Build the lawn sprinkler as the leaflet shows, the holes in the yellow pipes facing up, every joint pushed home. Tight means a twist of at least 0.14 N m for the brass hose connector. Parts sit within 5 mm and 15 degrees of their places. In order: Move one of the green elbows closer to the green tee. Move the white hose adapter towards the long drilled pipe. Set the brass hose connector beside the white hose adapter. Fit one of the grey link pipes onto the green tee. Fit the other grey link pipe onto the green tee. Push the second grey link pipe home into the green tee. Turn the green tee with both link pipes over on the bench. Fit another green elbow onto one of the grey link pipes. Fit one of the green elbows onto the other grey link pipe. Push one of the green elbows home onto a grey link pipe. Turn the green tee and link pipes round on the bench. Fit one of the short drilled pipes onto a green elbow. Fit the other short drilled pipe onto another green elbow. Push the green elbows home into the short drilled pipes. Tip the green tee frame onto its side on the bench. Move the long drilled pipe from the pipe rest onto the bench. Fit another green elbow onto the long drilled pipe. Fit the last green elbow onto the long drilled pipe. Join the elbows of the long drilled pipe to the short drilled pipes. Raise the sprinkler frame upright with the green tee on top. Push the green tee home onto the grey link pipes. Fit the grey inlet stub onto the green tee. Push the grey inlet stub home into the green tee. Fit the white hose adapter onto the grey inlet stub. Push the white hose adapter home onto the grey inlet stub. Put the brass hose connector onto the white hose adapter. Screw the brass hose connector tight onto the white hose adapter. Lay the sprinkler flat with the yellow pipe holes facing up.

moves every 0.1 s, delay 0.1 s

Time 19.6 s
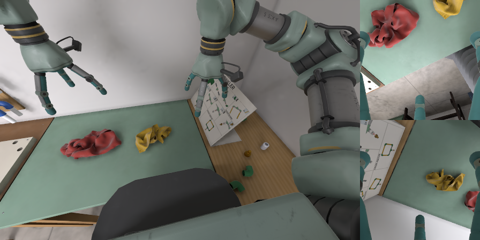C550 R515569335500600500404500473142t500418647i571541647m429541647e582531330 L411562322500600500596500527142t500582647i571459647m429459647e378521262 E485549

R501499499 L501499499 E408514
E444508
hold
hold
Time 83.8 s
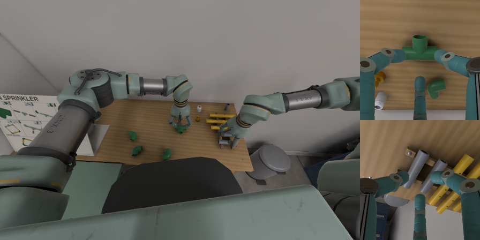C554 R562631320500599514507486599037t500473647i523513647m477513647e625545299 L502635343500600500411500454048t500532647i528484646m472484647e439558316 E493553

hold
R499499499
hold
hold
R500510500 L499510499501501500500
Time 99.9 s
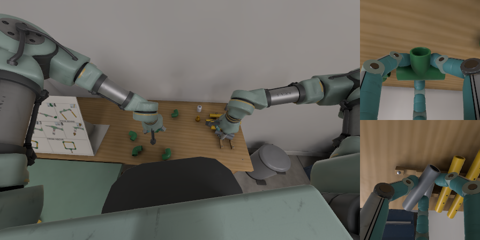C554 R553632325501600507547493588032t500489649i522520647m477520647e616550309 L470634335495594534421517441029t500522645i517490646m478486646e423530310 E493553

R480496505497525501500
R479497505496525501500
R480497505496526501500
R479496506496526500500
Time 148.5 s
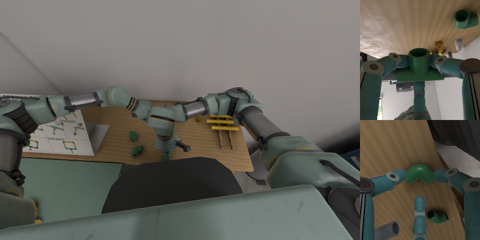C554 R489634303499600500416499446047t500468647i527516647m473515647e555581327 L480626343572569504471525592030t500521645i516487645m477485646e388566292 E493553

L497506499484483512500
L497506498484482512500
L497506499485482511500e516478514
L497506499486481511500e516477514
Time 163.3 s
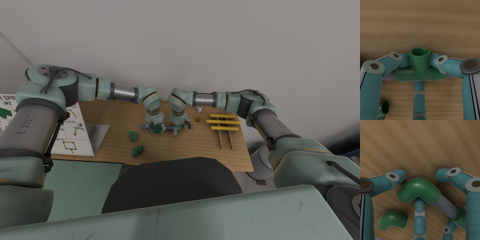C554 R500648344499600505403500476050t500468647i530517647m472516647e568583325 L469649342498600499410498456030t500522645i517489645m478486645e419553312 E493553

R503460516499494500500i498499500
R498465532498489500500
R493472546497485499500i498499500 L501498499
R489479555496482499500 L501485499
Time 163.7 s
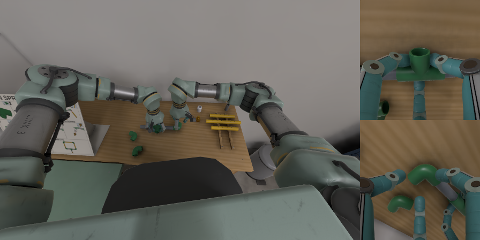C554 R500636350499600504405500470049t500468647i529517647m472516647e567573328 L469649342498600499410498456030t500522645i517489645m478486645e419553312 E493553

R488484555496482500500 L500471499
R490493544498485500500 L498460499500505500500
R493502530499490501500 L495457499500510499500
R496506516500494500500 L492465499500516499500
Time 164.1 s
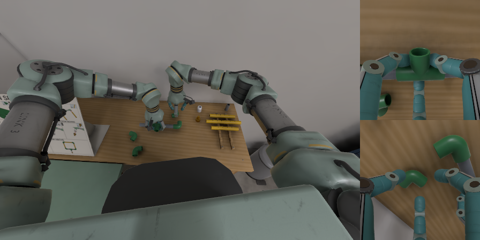C554 R497632364499600500411499454048t500468647i528516647m472516647e559568330 L469643342498600499410498457030t500521645i517489646m478485645e418549311 E493553

L490474500500521499500
L488484501500524500500
L487489501500526500500
R501499499 L487493501500526500500
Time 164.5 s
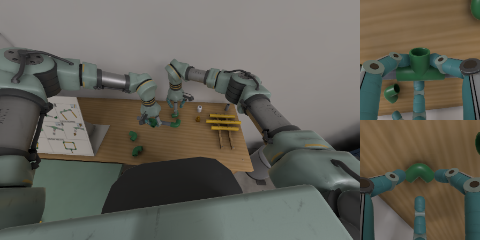C554 R496634369499600499413499450048t500468647i528516647m472516647e555568330 L467634343499600499403499475030t500521645i517489646m478485645e415542309 E493553

L487494501500526499500
L487495501500526499500
L487495500500526499500
L487496500500526500500
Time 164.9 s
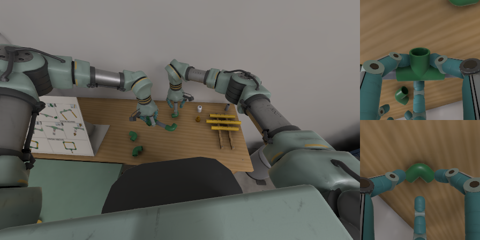C554 R496634369499600499414499450048t500468647i528516647m472516647e555568330 L462632343499600499400499504030t500521645i517489646m478485645e412540307 E493553

L487496501500526500500
L487496501500526500500
L487496501500525500500
L487496501500525500500
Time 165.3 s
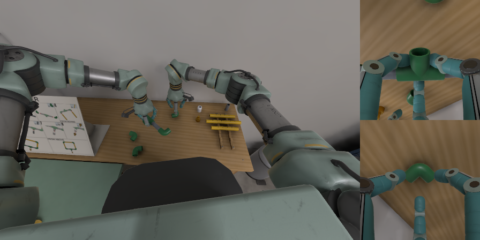C554 R496634369499600499413499450048t500468647i528516647m472516647e555568330 L458631344499600500405499531030t500521645i517489646m478485645e409539306 E493553

L488496501500526499500
L488496501500526499500
L489496501500526499500
L490497501500526500500
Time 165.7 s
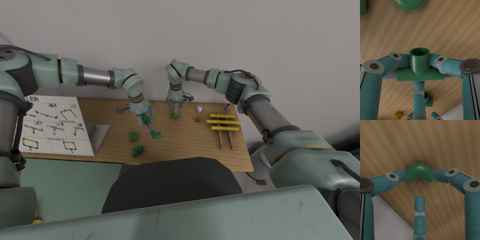C554 R496634369499600499413499450048t500468647i528516647m472516647e555568330 L454630344500600500419500559030t500521645i517489646m478485645e406538304 E493553

L491498501500526500500
L492499501500526500500
L493499502500526500500
L494500502500526500500
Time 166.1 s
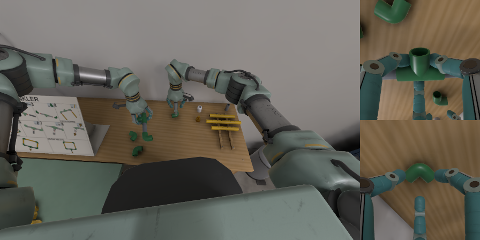C554 R496634369499600499413499450048t500468647i528516647m472516647e555568330 L451630345500600500439500579030t500521645i517489646m478485645e404538303 E493553

L495501502501526500500e502500501
L496501502501526499500
L498502502501526499500
L499502503500526500500
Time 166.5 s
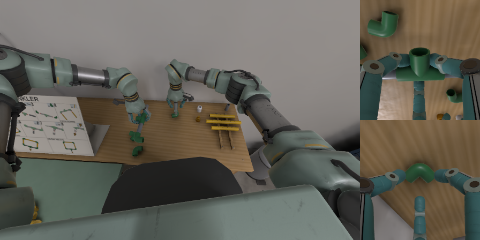C554 R496634369499600499413499450048t500468647i528516647m472516647e555568330 L449631346500600500460500592030t500521645i517489646m478485645e404537303 E493553

L500503503500526500500
L501504503500526500500
L502505503501526500500
L503506503501526500500
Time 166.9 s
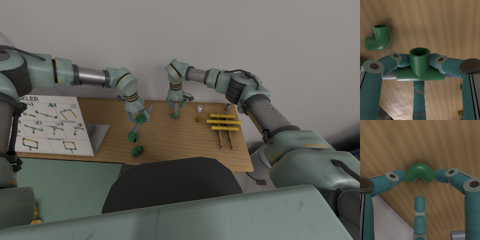C554 R496634369499600499413499450048t500468647i528516647m472516647e555568330 L449632347501600500491500600030t500521645i517489646m478485645e405538304 E493553

L504507503501526500500
L505507504500525500500
L506507504500525500500
L507508504501525500500
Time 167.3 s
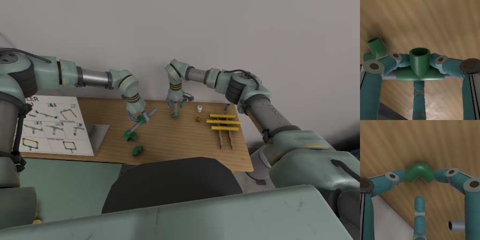C554 R496634369499600499413499450048t500468647i528516647m472516647e555568330 L450635349501600500519500598030t500521645i517489646m478485645e407540305 E493553

L507508504501526500500
L508509504501526500500
L508508504501526500500
L508508504501526500500
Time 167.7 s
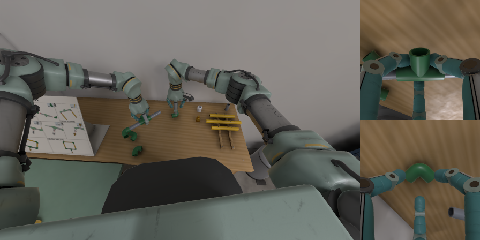C554 R496634369499600499413499450048t500468647i528516647m472516647e555568330 L452638350501600501545499589030t500521645i517489646m478485645e409543307 E493553

L508508504501526500500
L508509504500526500500
L507510504500524500500
L506512504501521500500
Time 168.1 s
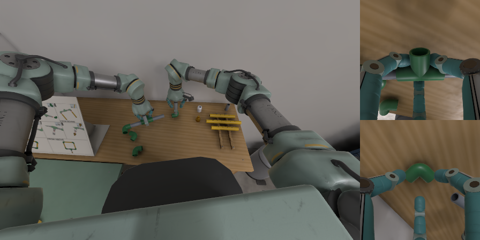C554 R496634369499600499413499450048t500468647i528516647m472516647e555568330 L454641352502600501568498573030t500521645i517489646m478485645e412545308 E493553

L505513503501517500500
L503516501501511500500
L502517499500506500500
L501513499
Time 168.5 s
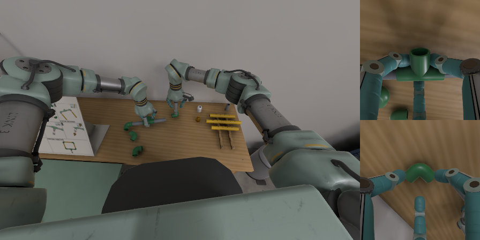C554 R496634369499600499413499450048t500468647i528516647m472516647e555568330 L455646353502600501580498560030t500521645i517489646m478485645e414549309 E493553

hold
hold
hold
R500509498
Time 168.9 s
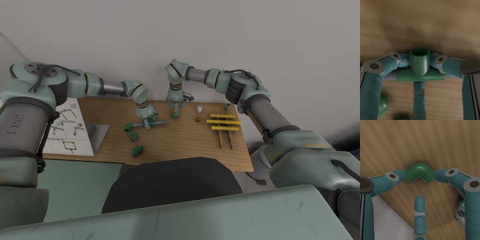C554 R496634369499600499413499450048t500468647i528516647m472516647e555568330 L456649354502600501581498559030t500521645i517489645m478485645e414551310 E493553

R500518498
R500524498 Lt500474485i460517468m545521465
R500523499501500499500
R500521499
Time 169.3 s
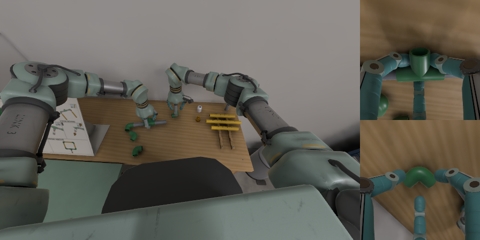C554 R496639369499600499413499450048t500468647i528516647m472516647e554570329 L456649354502600501581498559029t500521645i517489645m478485645e414551310 E493553

R500519499
R501518498
R501516499
R501511499
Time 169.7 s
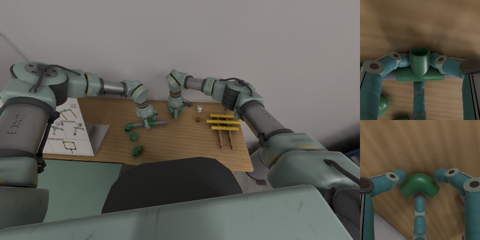C554 R496646369500600500414500450048t500468647i528516647m472516647e553575328 L456649354502600501581498559029t500521645i517489645m478485645e414551310 E493553

hold
hold
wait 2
Rt500505500i495497500m505498500
hold
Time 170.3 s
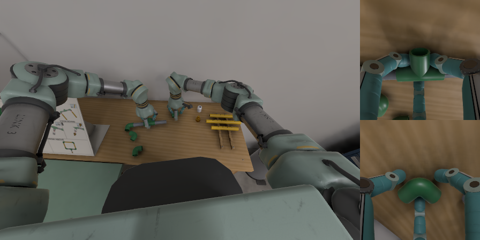C554 R496648369500600500414500450048t500468647i528516647m472516647e553576328 L456649354502600501581498559029t500521645i517489645m478485645e414551310 E493553

Rt500505500i495497500m505497500
Rt500505500i495497500m505497500
Rt500505500i495497500m505497500
Rt500505500i495497500m505497500
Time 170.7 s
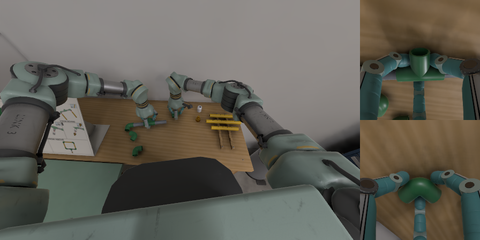C554 R496648369500600500414500450034t500475647i521512647m479512647e553576328 L456649354502600501581498559029t500521645i517489645m478485645e414551310 E493553

Rt500502499i496498498m504498498
Rt500508496i488494494m512493494
Rt500514493i481490489m519489489
Rt500515493i480489489m521488488
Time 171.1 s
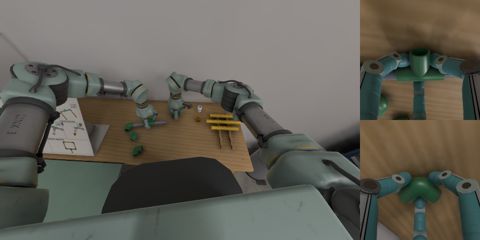C554 R496648369500600500414500450030t500477646i519511647m480511647e553576328 L456649354502600501581498559029t500521645i517489645m478485645e414551310 E493553

Ri481490490
hold
Ri481492490
L500500499501500500500
R500491498
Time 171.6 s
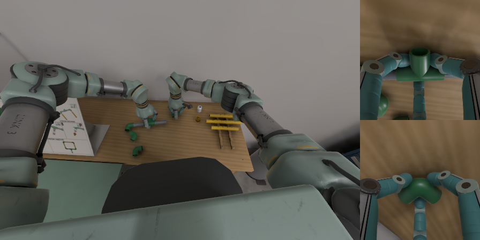C554 R496648369500600500414500450027t500478645i518509646m480511646e553576328 L456649354502600501581498559029t500521645i517489645m478485645e414551310 E493553

R500478498
R500466498500498500500
R501462497500493500500
R501467495499487500500
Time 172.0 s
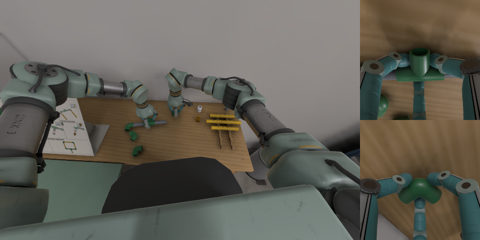C554 R496642369500600500414500449027t500479645i518510646m480511646e553574329 L456649354502600501581498559029t500521645i517489645m478485645e414550310 E493553

R501478493499482500500
R500488492499478500500
R500494491500476500500
R500498491500475500500
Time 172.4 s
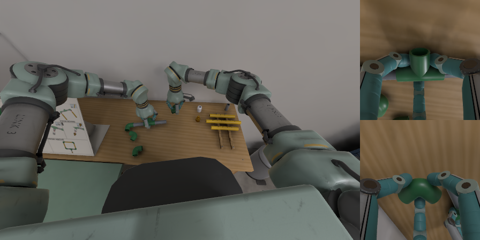C554 R496635367500600500427500431027t500479645i518510646m480511646e556567330 L456649354502600501581498559029t500521645i517489645m478485645e414550310 E493553

R500500491500475500500
R500502491499475500500i481493491m520488489
R500503491499475500500
R500503491500475500500
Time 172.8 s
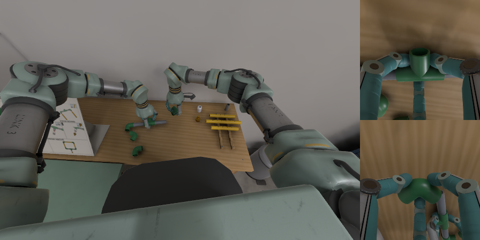C554 R496636365500600499446500416027t500479645i518510646m480511646e556566330 L456649354502600501581498559029t500521645i517489645m478485645e414550310 E493553

R500503491500475501500
R500503491500475501500
R500503491500476500500
R500504491500476500500
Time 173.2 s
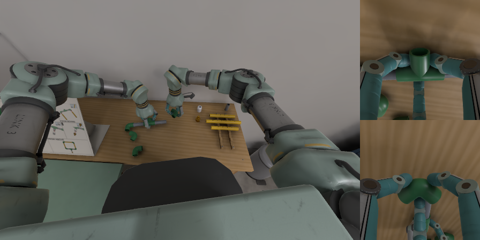C554 R496637362500600499473499404027t500479645i518510646m480511646e558566330 L456649354502600501581498559029t500521645i517489645m478485645e414550310 E493553

R500504491500475500500
R501504491500475500500
R500503491500475500500
R500504491500475500500
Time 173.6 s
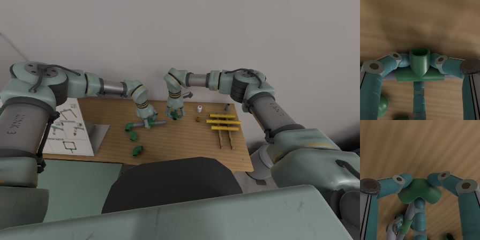C554 R496639359500600499500499400027t500479645i518510646m480511646e558566330 L456649354502600501581498559029t500521645i517489645m478485645e414550310 E493553

R500505491500476500500
R499506491500476500500
R498507491500477500500
R496509492499480500500
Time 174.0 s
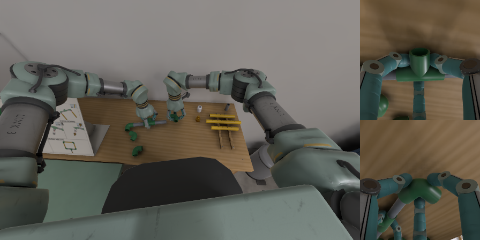C554 R495641357500600499526499403027t500479645i518510646m480511646e558565330 L456649354502600501581498559029t500521645i517489645m478485645e414550310 E493553

R494511493499485500500
R492513494500490500500
R491514496
R492512497
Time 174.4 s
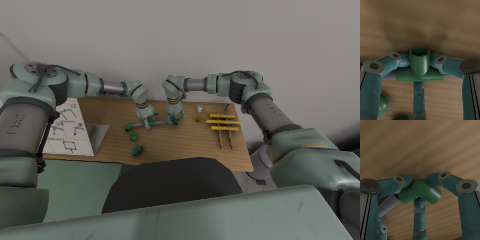C554 R494644355501600499539499408027t500479645i518510646m480511646e557567330 L456649354502600501581498559029t500521645i517489645m478485645e414550310 E493553

R494508498500499500500
hold
R499500499
hold
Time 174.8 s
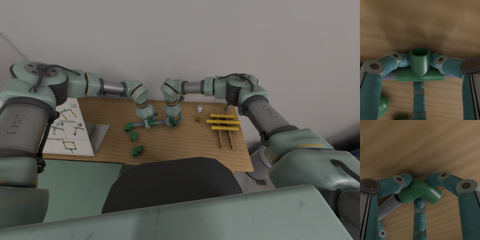C554 R492647355501600499540499408027t500479645i518510646m480511646e554569330 L456649354502600501581498559029t500521645i517489645m478485645e414550310 E493553

Ri481494491m521489488
hold
hold
R499500499500500501500
R497502499499501502500
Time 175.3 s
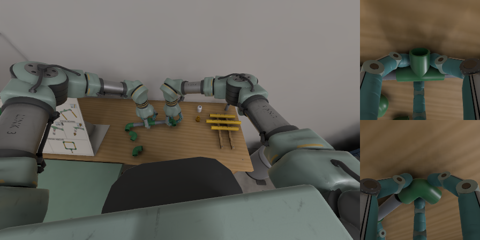C554 R492647355501600499540499408027t500479645i518511646m480511646e554569330 L456649354502600501581498559029t500521645i517489645m478485645e414550310 E493553

R495503500498501503500 Lm544522466
R495503500498501503500
R496502500
hold
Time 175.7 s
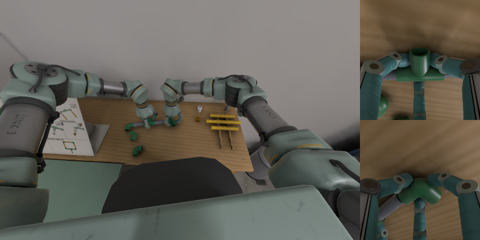C554 R490648355498600497539498408027t500479645i518511646m480511646e554571329 L456649354502600501581498559029t500521645i517489645m478485645e414550310 E493553

R500500499500501501500
hold
hold
hold
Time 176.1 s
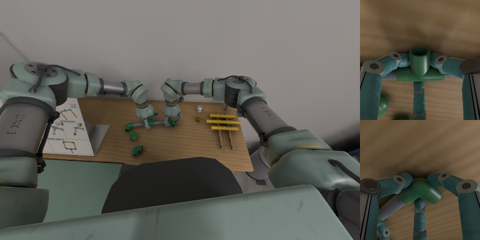C554 R490649355497600497538498408027t500479645i518511646m480511646e554571329 L456649354502600502581498559029t500521645i517489645m478485645e414550310 E493553

R500499499
R500499500499500500500
R499499500
R497499499
R495499498
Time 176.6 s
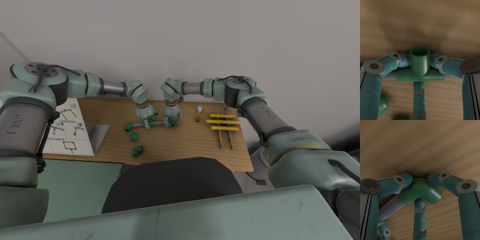C554 R489649355497600496538497408027t500479645i518511646m480511646e553571329 L456649354502600502581498559029t500521645i517489645m478485645e414551310 E493553

R493499498t499512495m522489488
R493499498
R492499498
hold
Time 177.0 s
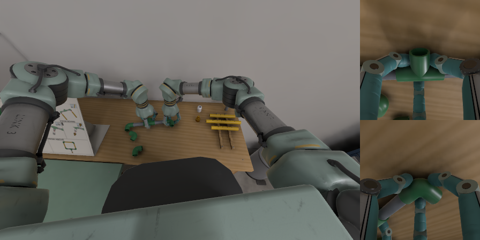C554 R488649355497600496538497408027t500480645i518511646m481512646e551571329 L455649354501600502581498559029t500521645i517488645m478485645e414550310 E493553

hold
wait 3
Li459517467
R495499498
R493499497
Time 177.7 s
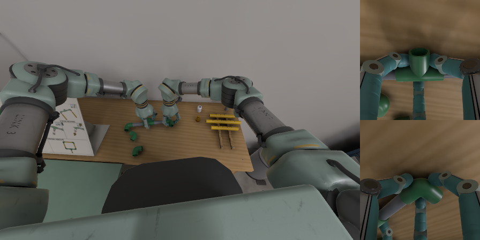C554 R487649355497600496538497407027t500480645i519512646m481512646e551571329 L455649354501600502581498559030t500520644i517488646m478484645e414550310 E493553

R492499497
R491499497
R490499497
R490499497t499510496i479492490m520485488
